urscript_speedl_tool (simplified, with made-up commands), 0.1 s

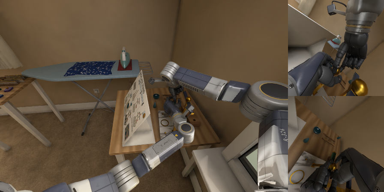R 187 430 506, 28 95 -16, 27 8 96, 18, tips 15 24 124, 15 70 125, 7 44 73, -10 42 65, -22 40 59. L 186 438 502, 49 18 85, 86 8 -51, 17, tips 15 -24 125, 15 -70 125, 6 -43 72, -10 -41 65, -22 -40 58. Base. Head 4 39. Camera 1363, 0 63 77, 100 0 0

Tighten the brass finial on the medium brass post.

right: speedl(in_tool([0.006, 0.000, -0.002, 0.00, 0.00, 0.00]), a=5)
right: rq_move(222)
right: set_thumb([0.000, 0.010, 0.000])
right: set_index([0.000, 0.000, 0.000])
right: set_middle([0.000, 0.000, 0.000])
right: set_ring([0.000, 0.000, 0.000])
right: set_little([0.000, 0.000, 0.000])
left: speedl(in_tool([0.001, -0.006, 0.000, 0.00, 0.00, 0.00]), a=5)
left: rq_move(209)
left: set_thumb([0.000, 0.000, 0.000])
left: set_index([0.000, 0.000, 0.000])
left: set_middle([0.000, 0.000, 0.000])
left: set_ring([0.000, 0.010, 0.003])
left: set_little([0.000, 0.000, 0.000])
set_base([0.000, 0.000, 0.00])
set_head([0.00, 0.00])
